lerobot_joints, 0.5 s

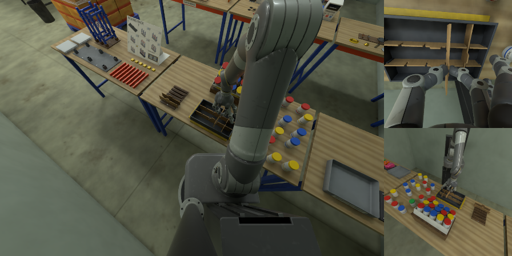R joints 3 29 -1 120 -14 43 110, 488 -41 125, -10 -4 -99, -53 -84 9, 0, tips 0 -11 175, 30 95 176, 0 10 178, -30 96 176. Torso joints 869. Base. Camera 3 157 858, 45 0 -89, 0 -100 0
{"j1.pos": 2.7, "j2.pos": 28.6, "j3.pos": -1.2, "j4.pos": 120.2, "j5.pos": -14.4, "j6.pos": 43.1, "j7.pos": 110.0, "grip.pos": 0, "thumb_x.pos": 0.0, "thumb_y.pos": -10.6, "thumb_z.pos": 175.3, "index_x.pos": 30.3, "index_y.pos": 95.1, "index_z.pos": 175.9, "middle_x.pos": 0.0, "middle_y.pos": 9.8, "middle_z.pos": 177.6, "ring_x.pos": -30.3, "ring_y.pos": 95.7, "ring_z.pos": 176.3, "t1.pos": 869.0, "forward.pos": 0.0, "left.pos": 0.0, "turn_left.pos": 0.0}

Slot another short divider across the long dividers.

{"j1.pos": 2.1, "j2.pos": 29.7, "j3.pos": -1.8, "j4.pos": 119.8, "j5.pos": -14.5, "j6.pos": 42.2, "j7.pos": 111.2, "grip.pos": 0, "thumb_x.pos": 0.0, "thumb_y.pos": 6.6, "thumb_z.pos": 167.0, "index_x.pos": 30.3, "index_y.pos": 94.8, "index_z.pos": 176.0, "middle_x.pos": 0.0, "middle_y.pos": -17.4, "middle_z.pos": 163.2, "ring_x.pos": -30.3, "ring_y.pos": 95.6, "ring_z.pos": 176.3, "t1.pos": 869.0, "forward.pos": 0.0, "left.pos": 0.0, "turn_left.pos": 0.0}
